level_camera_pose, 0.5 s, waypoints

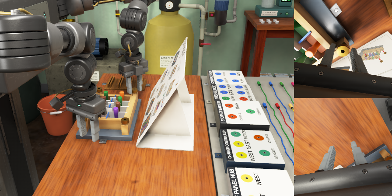R -176 502 758, 0 100 0, -83 0 56, 38. L -60 549 1159, 0 100 0, 84 0 55, 37. Base. Camera 624, -1 45 89, 100 2 0
R456625439500600500417500556038 L485637540500600500584500555037 B500500500

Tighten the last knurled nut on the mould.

L485637540500600500582500557000
